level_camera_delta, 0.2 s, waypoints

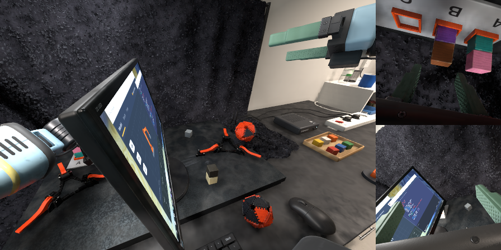R 212 5 351, -67 17 72, 74 26 62, 110. L -381 318 469, -33 57 75, -92 -2 -38, 52. Base. Head -31 29. Camera 1188, 0 48 87, 100 0 0

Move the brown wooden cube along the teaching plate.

R500500500 L499514503500498500500 B500500500
